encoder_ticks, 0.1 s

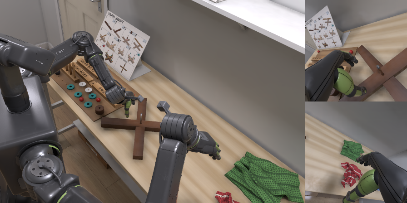R joints 89 65 -51 111 -103 99 -140, 459 -316 366, 0 0 -100, 100 0 0, 96, tips 15 -12 123, 21 106 124, 4 106 125, -13 107 122, -28 104 102. L joints 95 34 -111 118 53 -99 140, 466 178 116, 13 -1 -99, -61 -79 -7, 69, tips 15 -6 125, 23 -91 126, 6 -89 125, -10 -40 66, -22 -39 60. Torso joints 419. Base. Camera 74 -659 1023, 39 63 -67, 89 -45 9
3062,2788,1470,3311,879,3173,452,96,15,-12,123,21,106,124,4,106,125,-13,107,122,-28,104,102,3131,2438,780,3390,2652,925,3645,69,15,-6,125,23,-91,126,6,-89,125,-10,-40,66,-22,-39,60,419,0,0,2048

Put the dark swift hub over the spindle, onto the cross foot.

3058,2790,1469,3314,878,3169,452,96,15,-12,123,21,106,124,4,106,125,-13,107,122,-28,104,102,3152,2510,738,3458,2596,988,3570,63,15,-9,125,23,-87,126,7,-85,125,-10,-40,67,-21,-39,60,422,0,0,2048
